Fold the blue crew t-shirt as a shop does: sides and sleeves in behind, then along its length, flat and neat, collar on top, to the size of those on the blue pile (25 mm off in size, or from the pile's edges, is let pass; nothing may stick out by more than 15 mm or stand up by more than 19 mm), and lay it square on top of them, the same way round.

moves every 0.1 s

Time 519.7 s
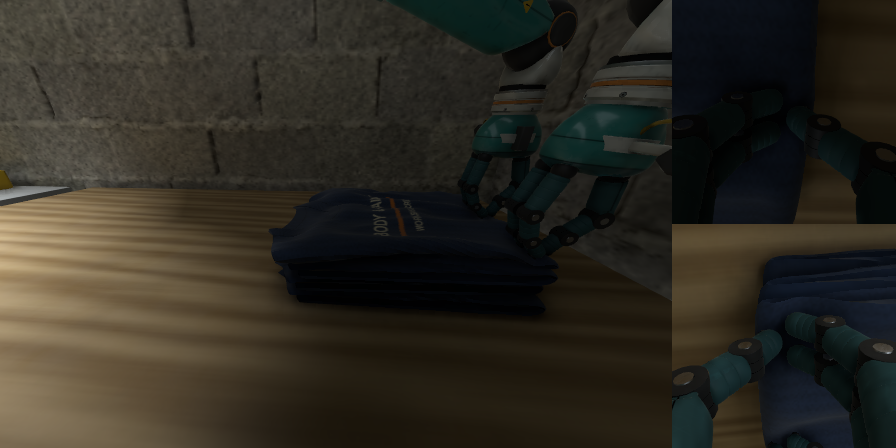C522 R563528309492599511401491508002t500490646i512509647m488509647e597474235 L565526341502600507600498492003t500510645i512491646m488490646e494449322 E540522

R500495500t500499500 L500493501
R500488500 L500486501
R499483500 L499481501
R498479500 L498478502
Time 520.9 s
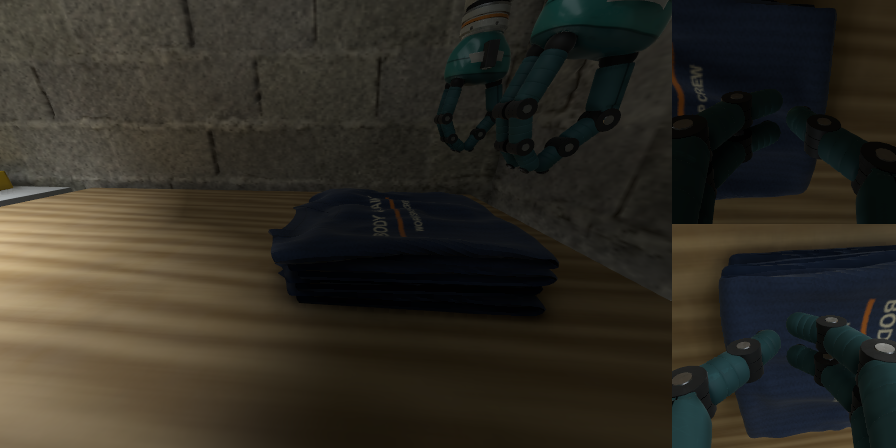C522 R552502309489599506401488508003t500489646i512510647m488509647e592460241 L555500352505600502600495491003t500510645i512491646m488490646e483436325 E540522

R474483500498500501500 L476483525499500499500
R474485500498500501500 L476486525499500499500
R474487500498500501500 L476489523498500499500
R477491500498500501500 L478493521
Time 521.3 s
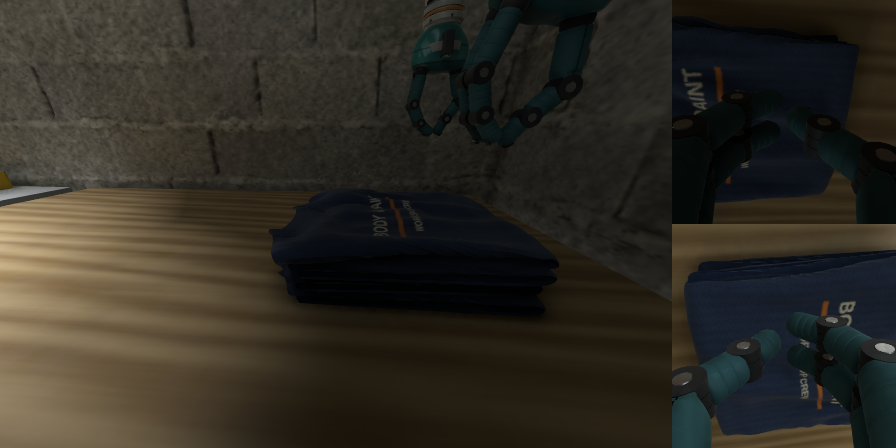C522 R541496310487599503401487509003t500489646i512510647m488509647e585457246 L545494362507600500599494491003t500510645i512491646m488490646e475435328 E540522

R480493500 L481495518
R486496500499500501500 L487497513
R491497500 L492498509
R496499500
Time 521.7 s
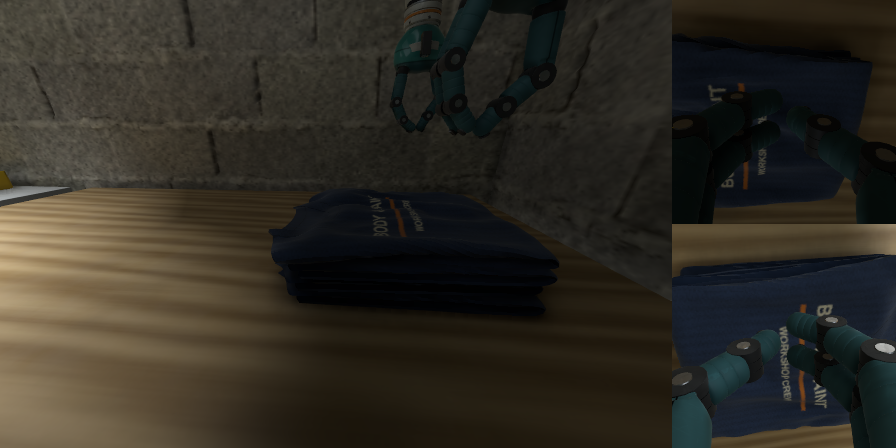C522 R534493310486599501401486509003t500489646i512510647m488509647e581455248 L538492369507600500599493491003t500510645i512491646m488490646e472435329 E540522

L499500501
hold
R500500500
R499500500 L499500500499500500500
R497500500 L497500500
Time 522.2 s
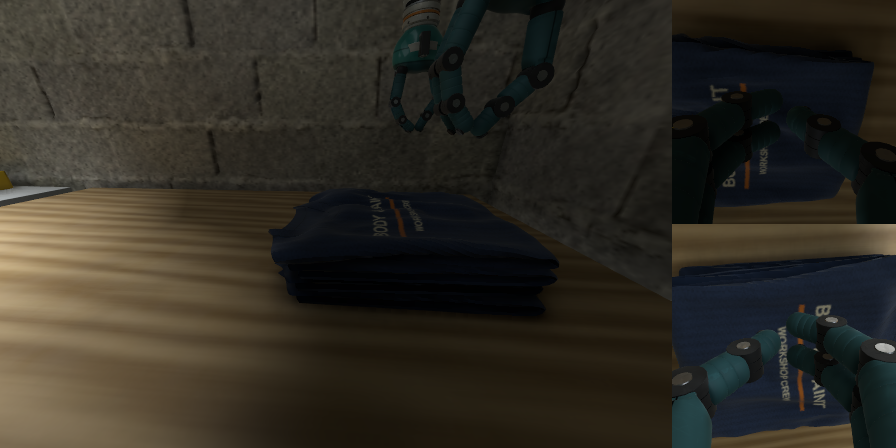C522 R534494310486599501401486509003t500489646i512510647m488509647e581455248 L538492369507600499599493491003t500510645i512491646m488490646e472436329 E540522

R493500500 L494500500
R487500501 L488500501
R483500501 L482500501
R479500501 L478500501
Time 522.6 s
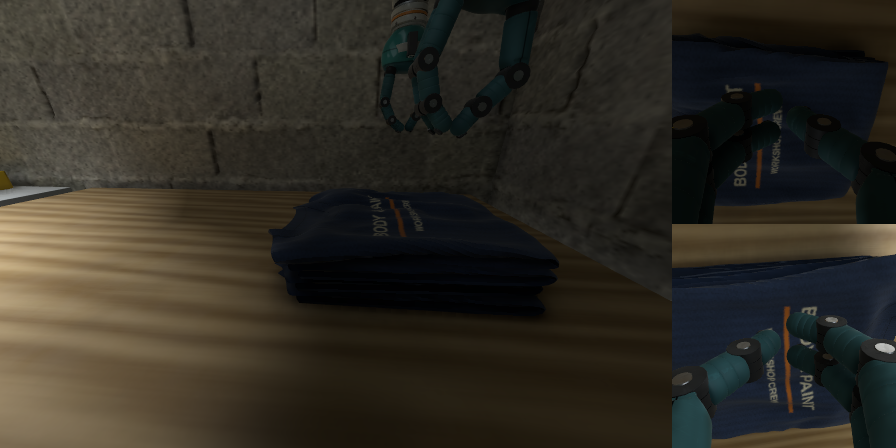C522 R528494310486599501401486509003t500489646i512510647m488509647e578455250 L532492369507600499599493492003t500510645i512491646m488490646e467435330 E540522

R476500501 L476500500500500501500
R475500501e485495507 L475500500
R476500501 L475500501
R478500500 L478500501500500501500
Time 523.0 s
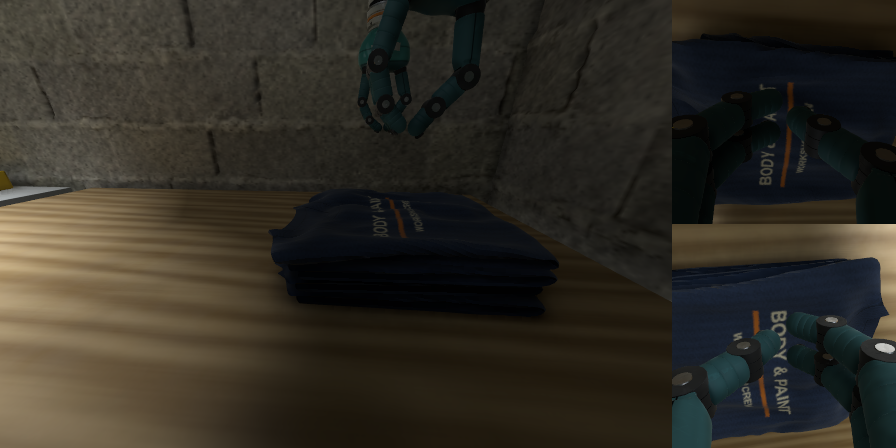C522 R517494310486599501401486509003t500489646i512510647m488509647e572454253 L521492369506600500599494492003t500510645i512491646m488490646e456433331 E540522

R480500500 L481501500
R486499501 L486500500
R491500501 L490499501
R496500500
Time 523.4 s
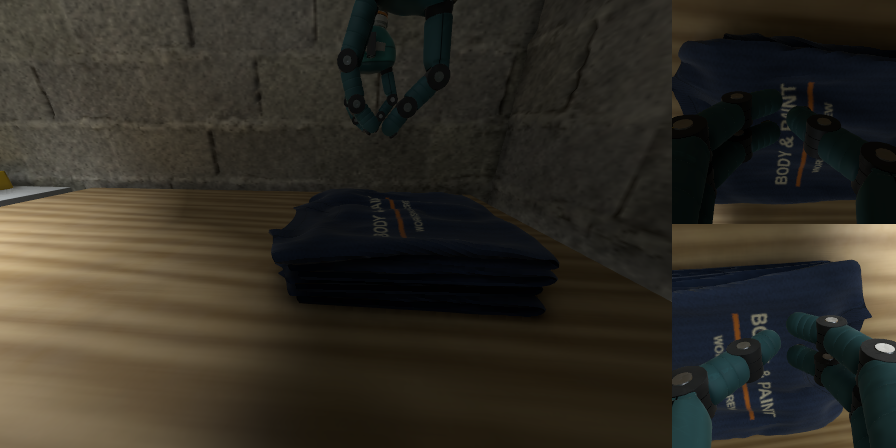C522 R512494311486599501401486509003t500489646i512510647m488509647e567454255 L516492369505600500599495491003t500510645i512491646m488490646e450433331 E540522

R499500500 L499500500
hold
hold
R497500500 L497501500
R493501500 L493501501
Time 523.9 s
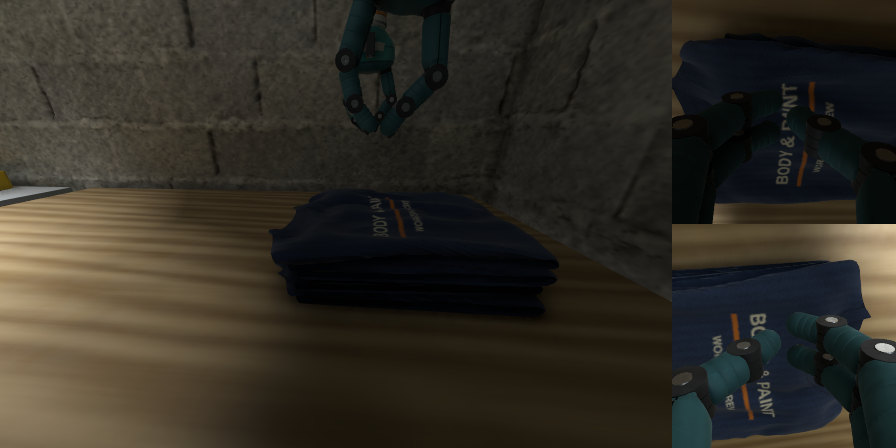C522 R511494311486599501401486509003t500489646i512510647m488509647e567454255 L515492369505600500600495491003t500510645i512491646m488490646e449433331 E540522

R488501500 L488501501
R484501501 L485501501e488496498
R482501501 L482501502
R481502500 L480501501
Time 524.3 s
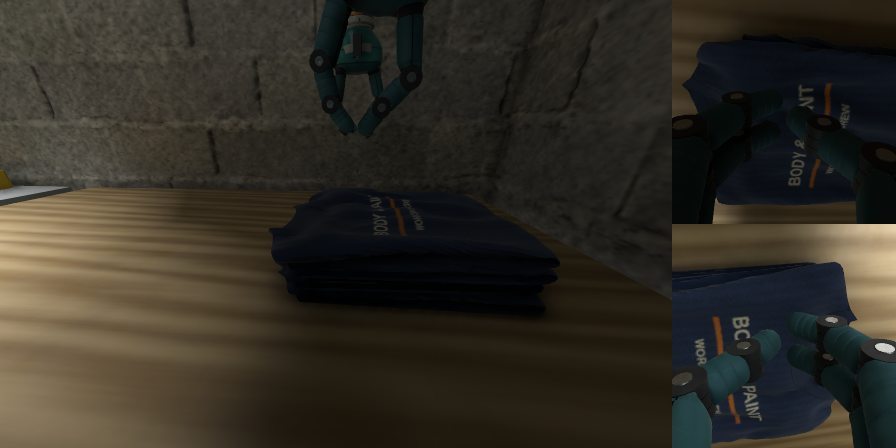C522 R505494311486599501401486509003t500489646i512510647m488509647e562453257 L509492370505600500600495491003t500510645i512491646m488490646e444431331 E540522

R481501501 L480501501
R483502501 L483502502
R487501501 L487502501
R492500500 L492501501
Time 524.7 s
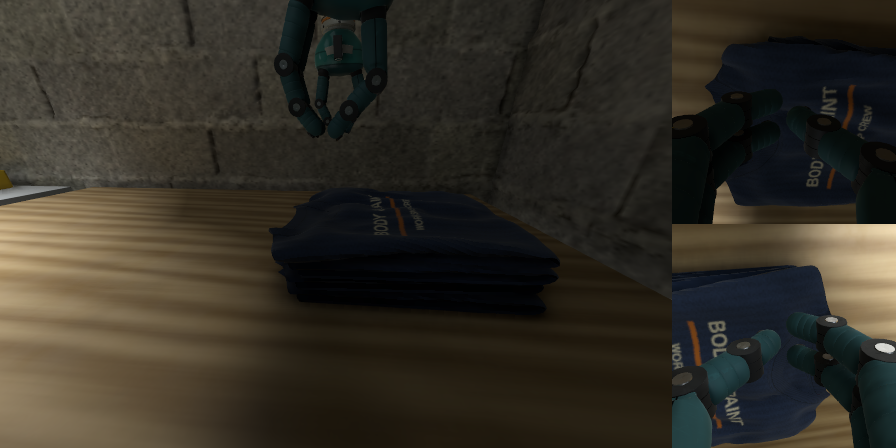C522 R498494311486599501401486509003t500489646i512510647m488509647e557453259 L502493371505600500599495491003t500510645i512491646m488490646e437432330 E540522

R496500500 L496500500
hold
L500500500
hold
hold
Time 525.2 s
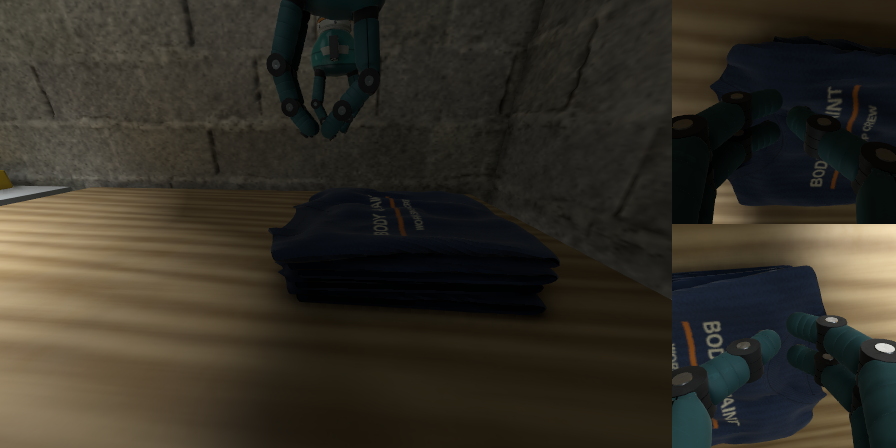C522 R496494311486599501401486509003t500489646i512510647m488509647e556453259 L501493371505600500599495491003t500510645i512491646m488490646e436432330 E540522

R499502500
R498504501500500499500
R497507502500499498500
R496509502501499497500
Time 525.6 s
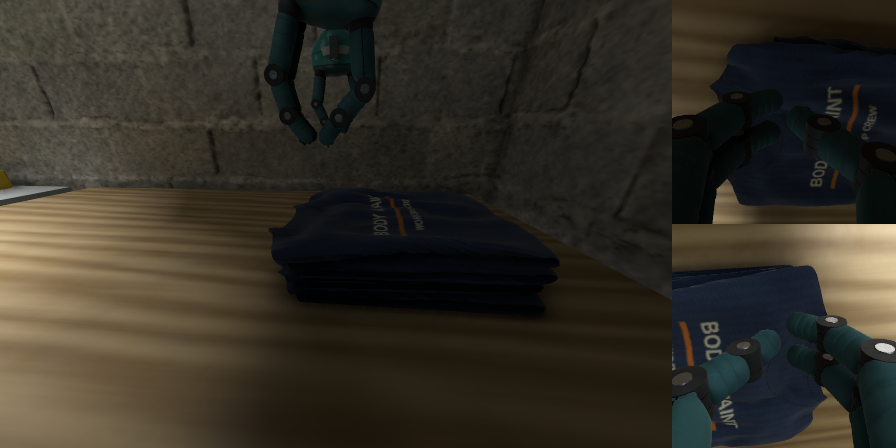C522 R496496312488599501401488508003t500489646i512510647m488509647e555453259 L501493371505600500600495491003t500510645i512491646m488490646e436432330 E540522

R495512503501500497500
R494516503501501496500e489500502
R493519503501500495500
R493521503501500495500
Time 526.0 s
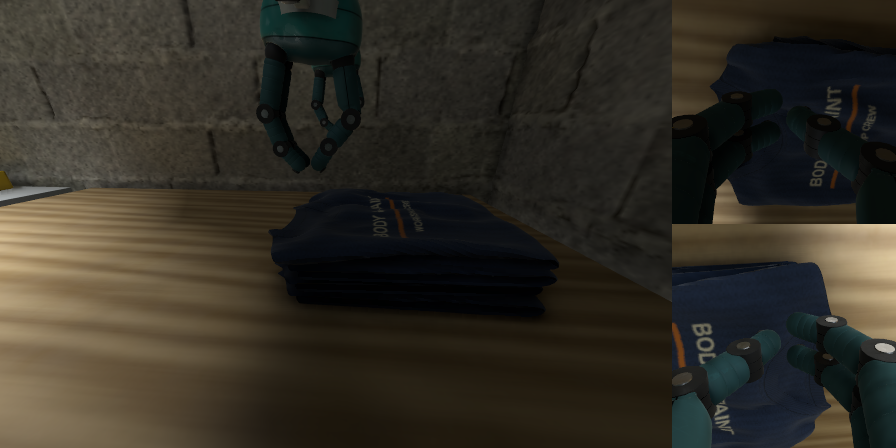C522 R493504313495600503400495508003t500489646i512510647m488509647e550455260 L501493371505600500599495491003t500510645i512491646m488490646e436432330 E540522

R494524503501500495500
R495524503501500494500
R495525502501500494500
R495525502501500495500
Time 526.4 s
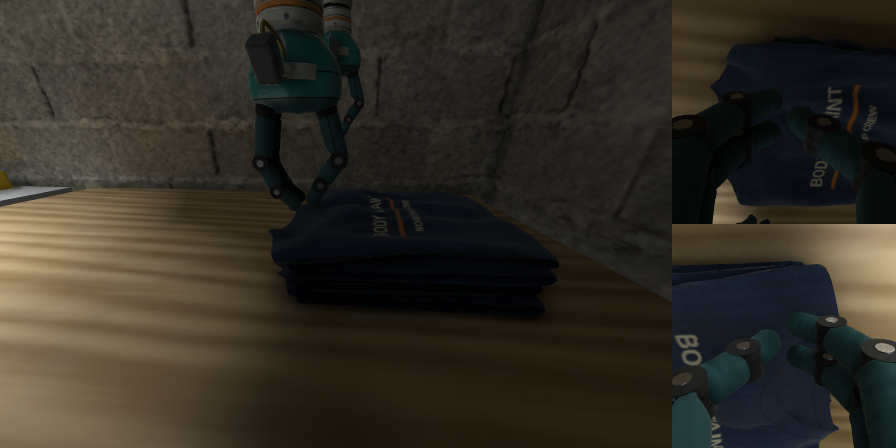C522 R491515315503600504400503508003t500489646i512510647m488509647e544459261 L501493371505600500600495491003t500510645i512491646m488490646e436432330 E540522

R497524502501500497500
R498523501
R499521500
R499518500
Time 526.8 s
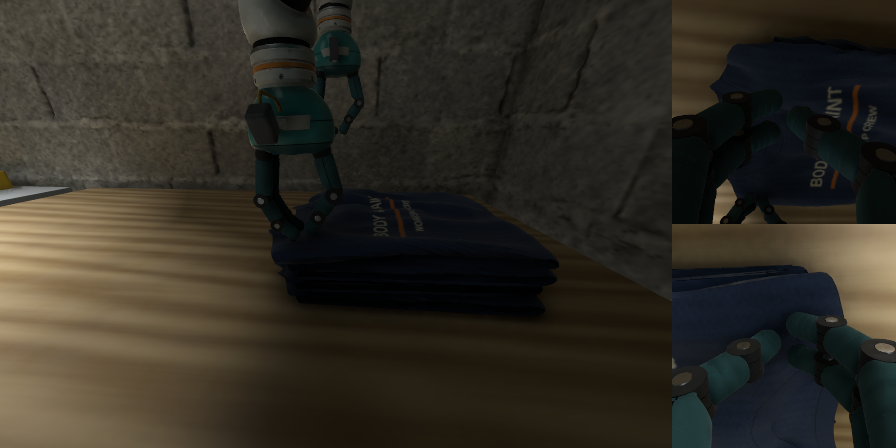C522 R490525315505600504400505508003t500489646i512510647m488509647e542464261 L501493371505600500599495491003t500510645i512491646m488490646e436432330 E540522

R499513500
R499508501
R500504501
R500502501
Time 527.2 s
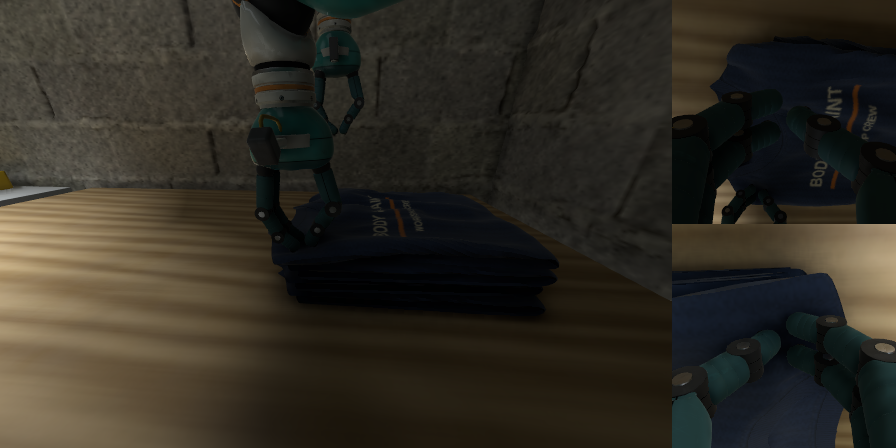C522 R490528315505600504400505508003t500489646i512510647m488509647e541466261 L501493371505600500599495491003t500510645i512491646m488490646e436432330 E540522

R500500503
R500500504t500501500
R500500504
R501500505
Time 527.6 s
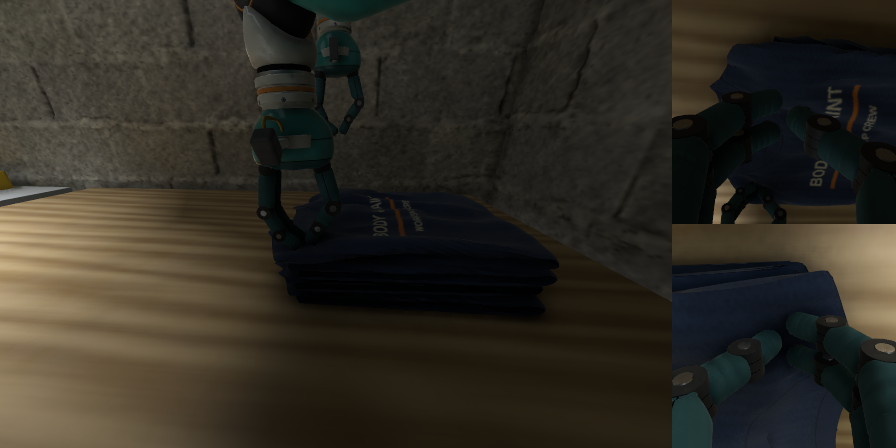C522 R490528317505600504400505508002t500490646i512510647m488509647e540467261 L501493371505600500600495491003t500510645i512491646m488490646e436432330 E540522

R501500505
R500500504
R500500503
R500500502
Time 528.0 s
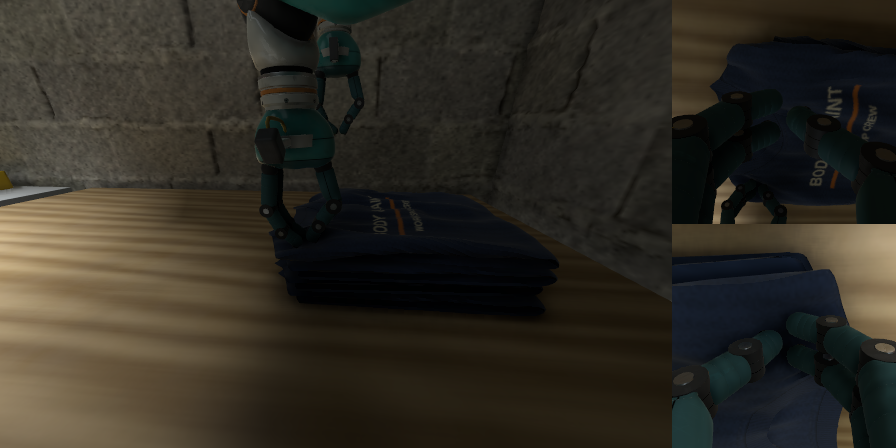C522 R490528318505600504400505508002t500490646i512510647m488509647e538467261 L501493371505600500600495491003t500510645i512491646m488490646e436432330 E540522

hold
Rt500499500
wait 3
R500500501 L500501500
R500500502 L501503500
R500500502 L502506499499500501500
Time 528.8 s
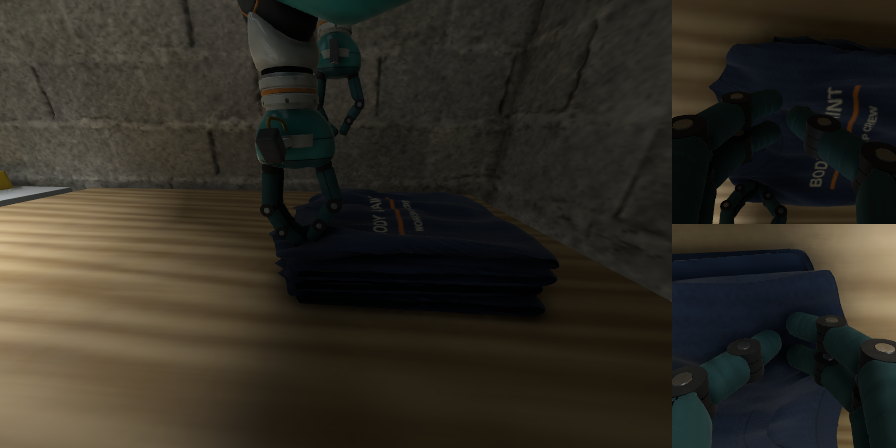C522 R490528319505600504400505508003t500489646i512510647m488509647e538467261 L501494371505600500600495491003t500510645i512491646m488490646e436432330 E540522

R500500502 L502508499
R500497501 L502510499499500501500
R500493500 L503512499499500501500
R501488500 L503514499499500501500
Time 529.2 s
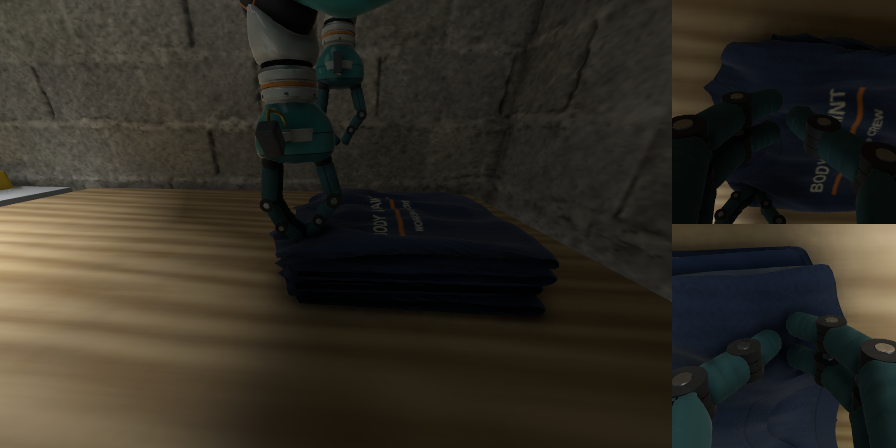C522 R490526319505600504400505508003t500489646i512510647m488509647e538466261 L502498370503600498600496491003t500510645i512491646m488490646e438434331 E540522

R501484500 L503516498498500501500
R502484499e503488500 L503517498498500501500
R503487498 L504519498499500501500
R506490498500500501500 L503519498499500501500
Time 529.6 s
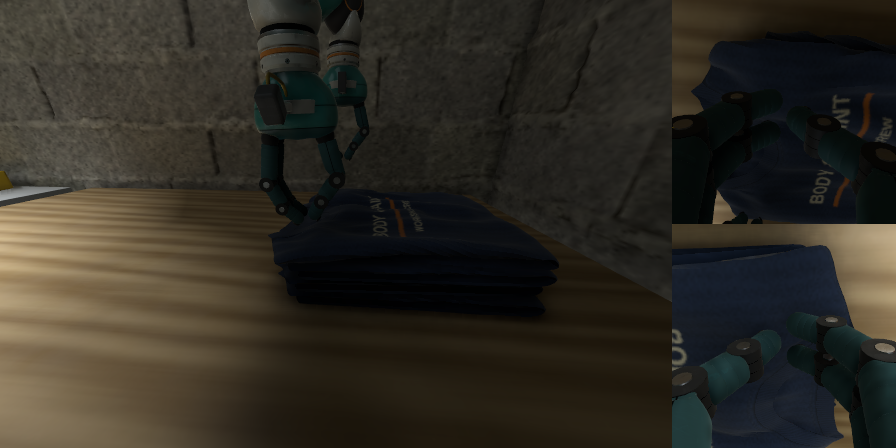C522 R491519319505600505400505508003t500489646i512510647m488509647e539462261 L504507369501600495600498491003t500510645i512491646m488490646e441436332 E540522

R510493497500500502500 L503521497498500502500
R515495495500500502500 L503520498
R519496494500500502500 L502520498499500501500
R523496493500500503500 L502520497499500501500
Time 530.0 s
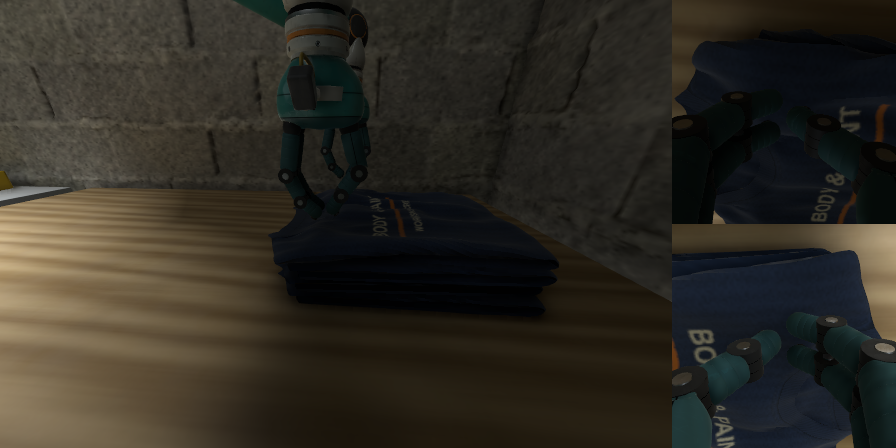C522 R498517317502600505400501508003t500489646i512510647m488509647e548461261 L505515368499600493600500492003t500510645i512491646m488490646e444440334 E540522

R526497492500500503500 L502520497
R528498492500500502500 L501518498
R527499492500500502500 L500516498
R525499492e527499492 L500513498
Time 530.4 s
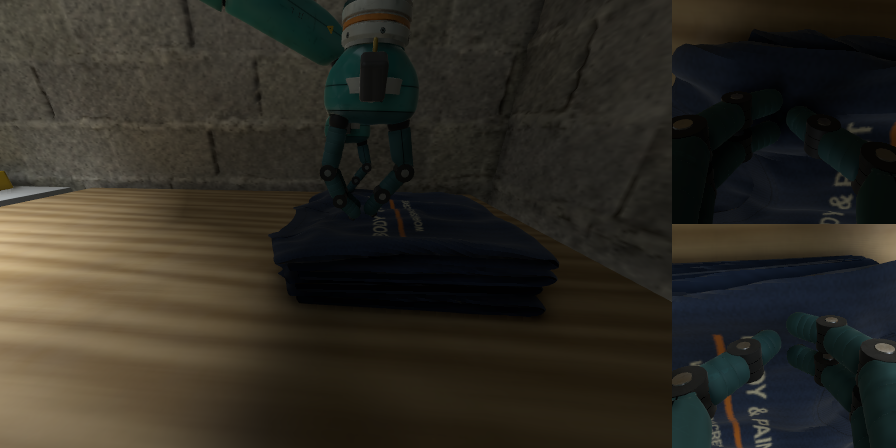C522 R510516313498600506400498508003t500489646i512510647m488509647e562462258 L505523367499600493600500492003t500510645i512491646m488490646e445443335 E540522

R522499493500500501500 L499511497
R516499495 L499508498e501499500
R511500497499500501500 L500505499
Lm500500501
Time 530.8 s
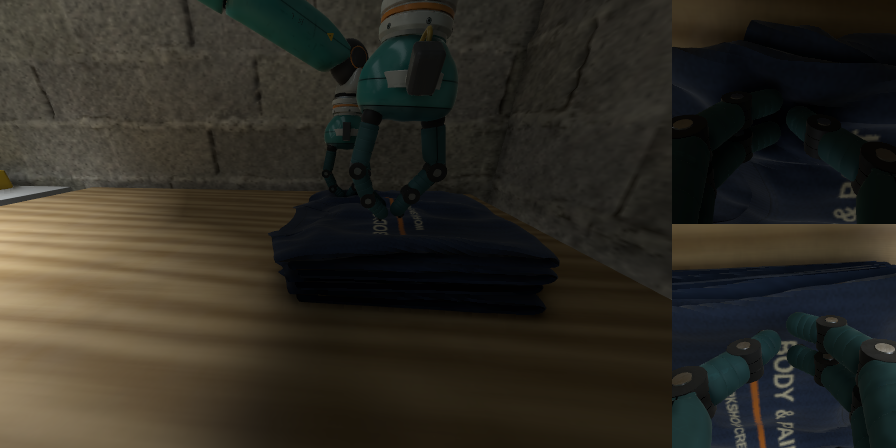C522 R516516311497600505400496508003t500489646i512510647m488509647e570462255 L505525366499600493600500492002t500510645i512491646m488491646e445443335 E540522

R502500500
hold
hold
L500498500
L500494500
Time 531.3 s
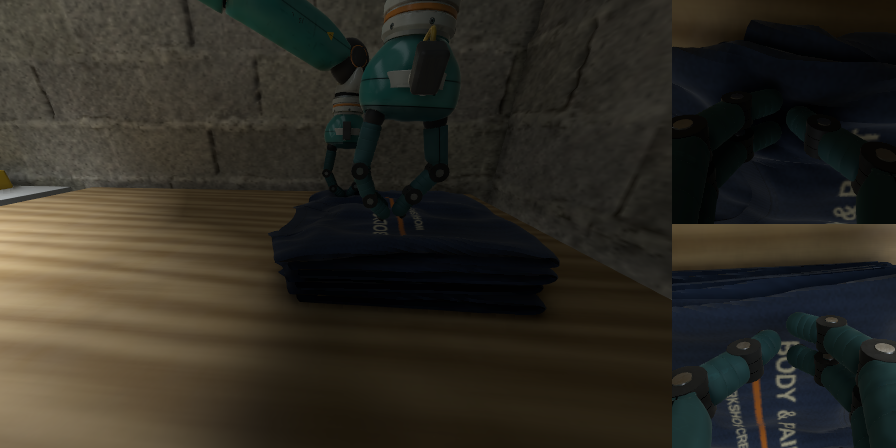C522 R517516311497600505400496508003t500489646i512510647m488509647e571462255 L505525366499600493600500492002t500510645i512491646m488491647e445443335 E540522

L500488500
L500483501
L500480502501500500500
L501479503
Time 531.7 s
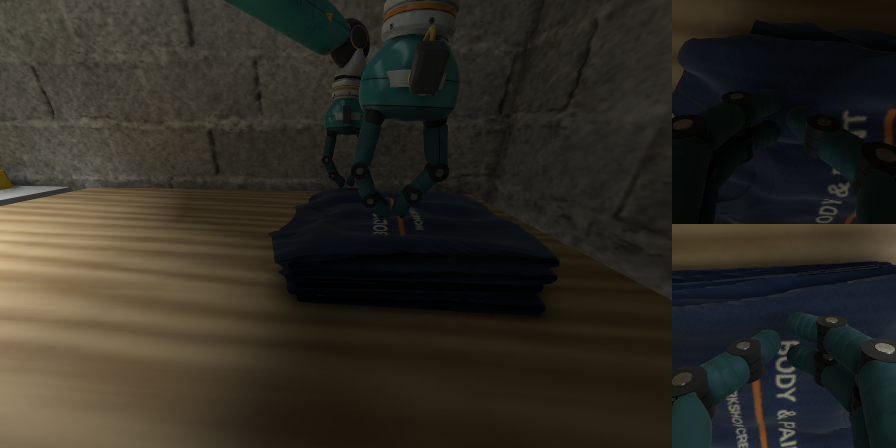C522 R517516311497600505400496508003t500489646i512510647m488509647e571462255 L505517367499600494600500492002t500510645i512491646m488491647e444440334 E540522

L502478505502500500500
L503478507502500500500
L505479509503500500500
L506482511
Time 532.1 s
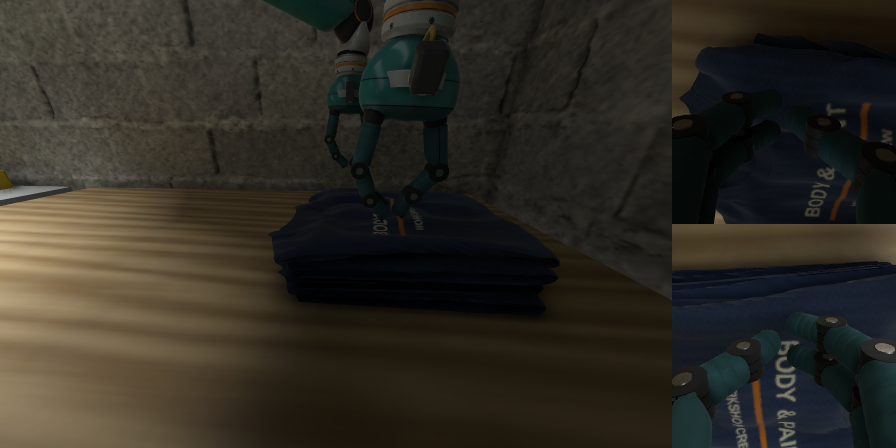C522 R517516311497600505400496508003t500489646i512510647m488509647e571462255 L507508370499600497600500492002t500510645i512491646m488491647e445437333 E540522

L505485511502500500500
L505488511502500500500
L504491508502500500500
L503495505
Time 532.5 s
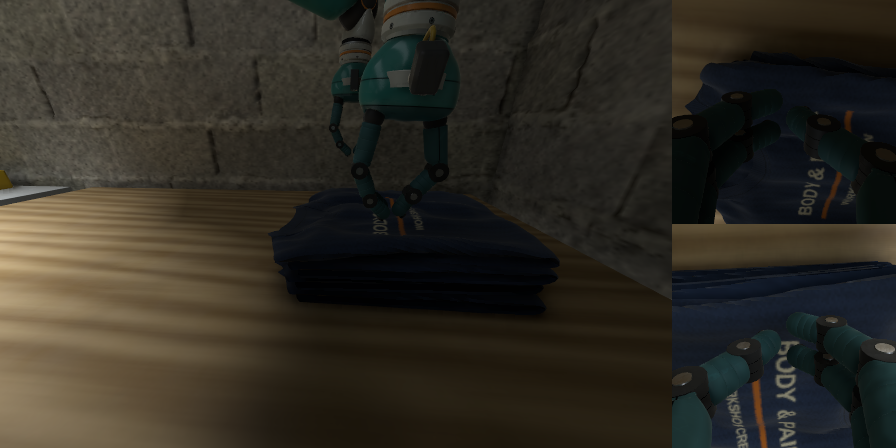C522 R517516311497600505400496508003t500489646i512510647m488509647e571462255 L509503374500600500600500492002t500510645i512491646m488491647e448436333 E540522

L501498503
hold
hold
hold
Lt500512500i500505498m500505497
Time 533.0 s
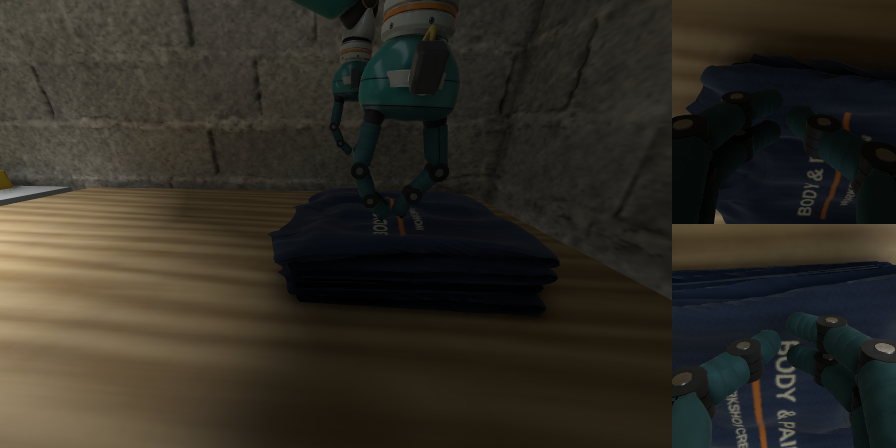C522 R517516311497600505400496508003t500489646i512510647m488509647e571462255 L509503375499600500600500492002t500510645i512491646m488491647e449436333 E540522

Lt500517503
Lt500522504
Lt500522502
Lt500523501
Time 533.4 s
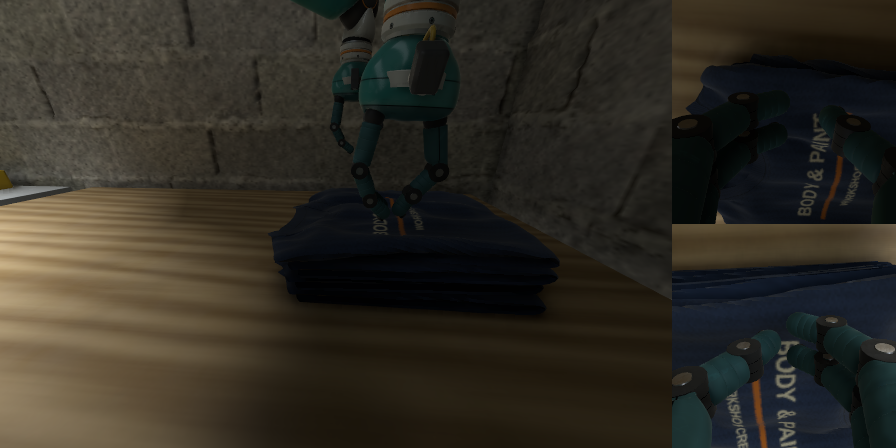C522 R517516311497600505400496508003t500489646i512510647m488509647e571462255 L509503375499600500600501492019t500532649i512495645m488495644e448436333 E540522

Lt500523499
Lt500523497
Lt500523496
Lt500520495
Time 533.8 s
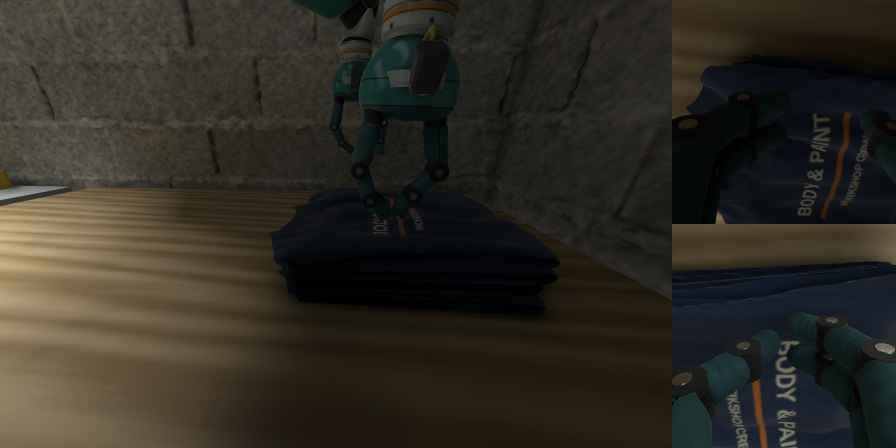C522 R517516311497600505400496508003t500489646i512510647m488509647e571462255 L509503375499600500600500492047t500559647i512495645m488495644e448436333 E540522

Lt500514496
Lt500511497
Lt500508498
Lt500506499
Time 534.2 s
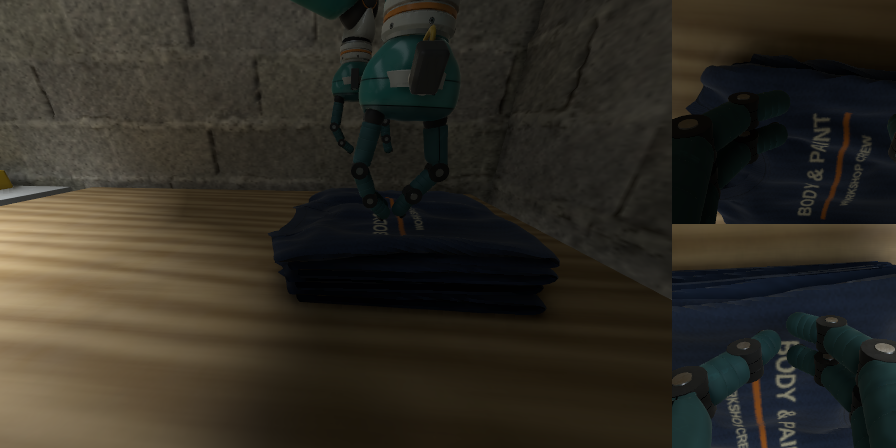C522 R517516311497600505400496508003t500489646i512510647m488509647e571462255 L509503375499600500600500492064t500577642i512495645m488495644e448436333 E540522

R502503501 Lt500506498
R504507502 L500500500500501500500t500506498
R506513503 L500500501500502499500t500507498
R506517502 L500500501500503499500t500506498
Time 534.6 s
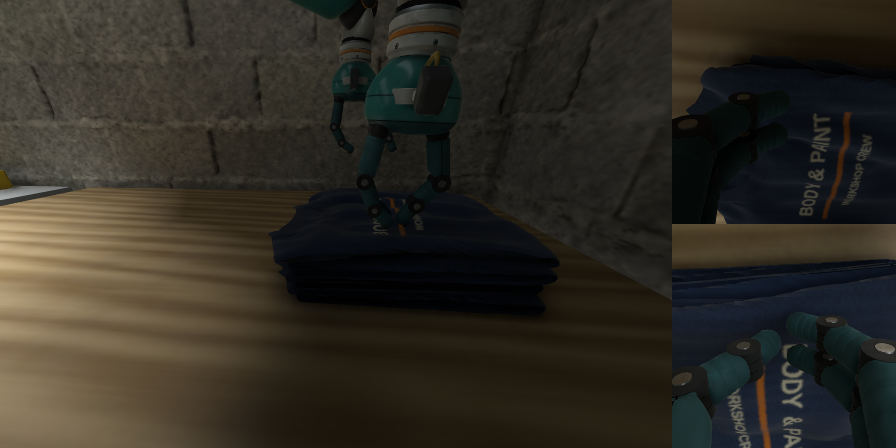C522 R518520312497600505400496508003t500489646i512510647m488509647e571464255 L509503375500600500599500490072t500584640i512495645m488495644e448436333 E540522

R504518501 L500500501500504500500t500506497
R501518501 L499500501500505500500t500508495
R499515500 L499500502500505500500t500508495
R500511500 L499500502500506499500
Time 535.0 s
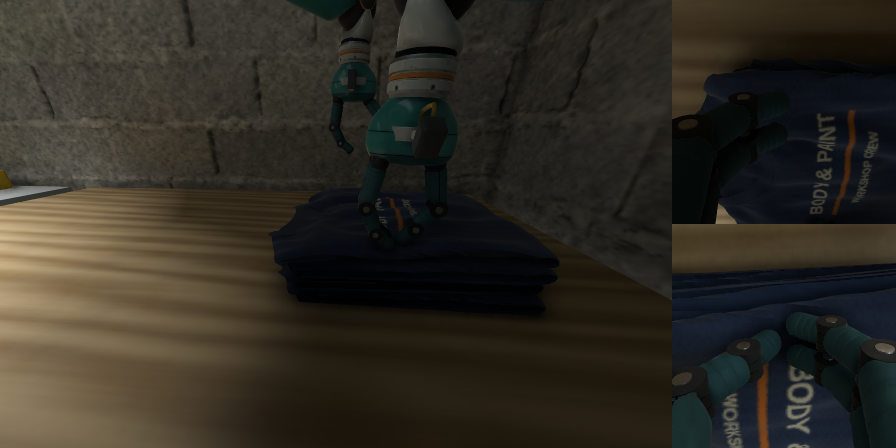C522 R519527312497600505400496508003t500489646i512510647m488509647e571468254 L508503376500600500598500482080t500593635i512495645m488495644e448437333 E540522

R500506500 L500500502499507499500t500505497
R500501500 L499501502499508500500t500505497
R500496500 L499501503500508500500t500504497
R501492500 L499501503500509499500t500501499
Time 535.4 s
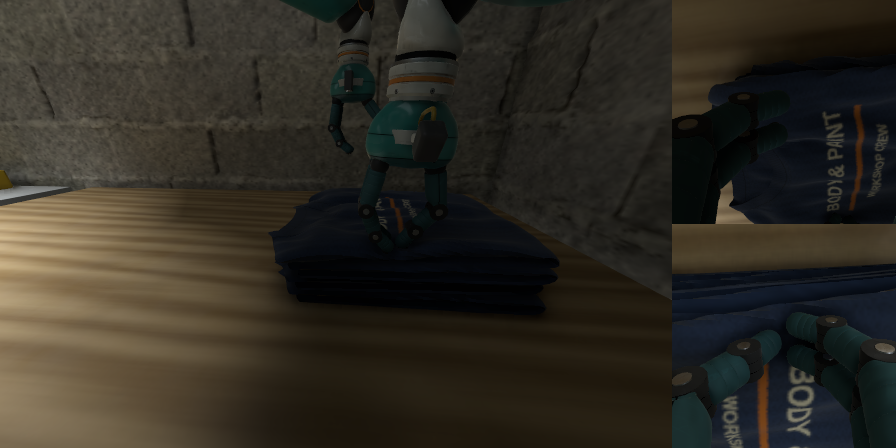C522 R519526312497600505400496508003t500489645i512510647m488509647e571469254 L508503377501600499596499471085t500598632i512495645m488495644e448438334 E540522

R501487500 L499501503500509499500
R503484500 L499501503499510499500
R511484499e509488495 L499500503499511499500e502499500
R520488498500500501500 L499501503500511499500
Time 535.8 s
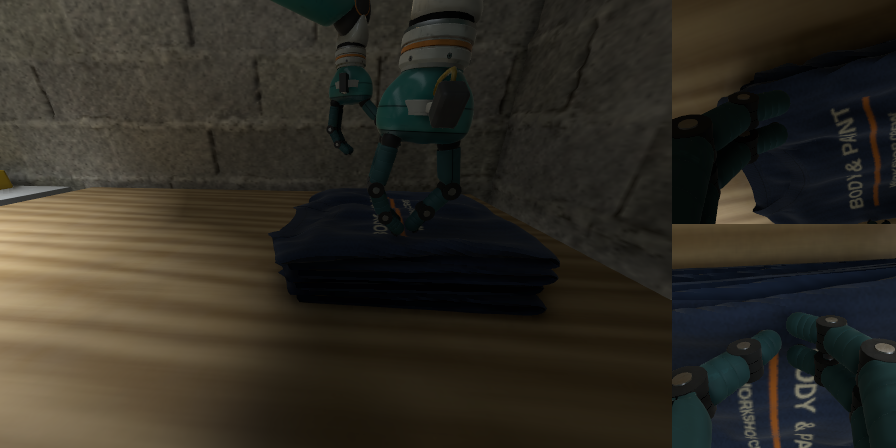C522 R522520312497600505400496508003t500489645i512510647m488509647e573465253 L508504378503600498590497456085t500597632i512495645m488495644e448439334 E540522

R524498498 L500501502500511499500t500499500
R522509498500500501500 L499503502499512500500
R514514500 L499501503499512499500
R506516500 L499501503499512499500
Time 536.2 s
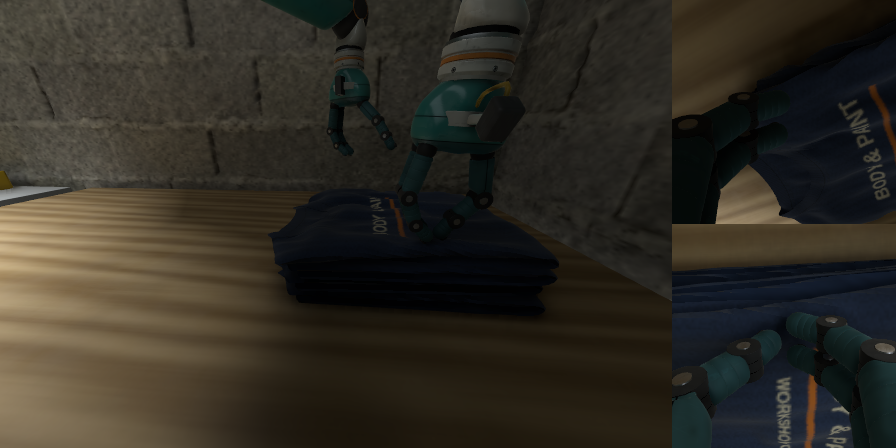C522 R530524311495600506400495508003t500489645i512510647m488509647e579467250 L507505379503600496581495441084t500596632i512495645m488495644e448440334 E540522

R501515500500500500500 L498502503500513499500t500499501
R500511500 L499502502500513499500t500498502
R500506500 L499502502499513499500
L499503501499513499500t500500501
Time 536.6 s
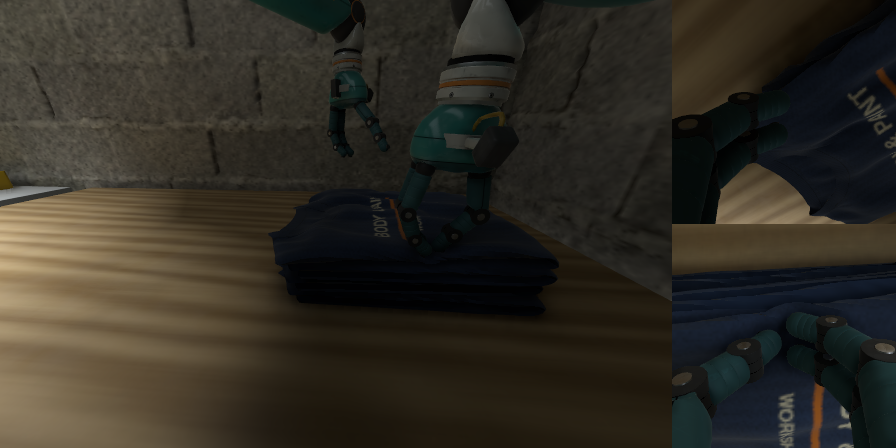C522 R530528311495600506400495508003t500490645i512510647m488509647e580470250 L507505380504600495567493426082t500595634i512495645m488495644e449441334 E540522

R500497500 L498503501499512499500t500501499
R500492500 L498503502498511499500t500502498
R501486500 L499503502498510500500
R504484500 L499504501498510500500t500502499
